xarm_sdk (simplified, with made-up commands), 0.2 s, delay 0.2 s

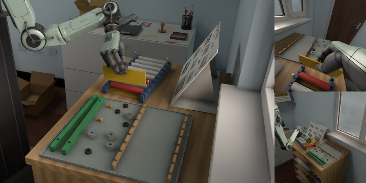R 522 203 133, 43 4 -90, 18 -98 4, 1, tips 20 44 148, 30 64 149, 9 64 150, -13 51 67. Base. Camera 1153 -718 668, -45 74 -49, 84 54 4
arm.set_servo_cartesian([521.5, 203.1, 133.3, 177.3, -25.4, 11.7])
arm.set_gripper_position(5)
arm.move_thumb(19.9, 44.5, 148.5)
arm.move_index(30.4, 64.5, 149.5)
arm.move_middle(8.5, 63.9, 149.8)
arm.move_ring(-13.5, 51.3, 67.1)
base.move(0.0, 0.0, 0.0)

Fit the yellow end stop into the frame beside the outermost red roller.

arm.set_servo_cartesian([521.7, 207.3, 106.4, 175.1, -22.4, 9.7])
arm.set_gripper_position(0)
arm.move_thumb(21.8, 62.6, 142.0)
arm.move_index(28.8, 57.4, 146.8)
arm.move_middle(7.2, 54.9, 145.3)
arm.move_ring(-13.4, 50.9, 67.3)
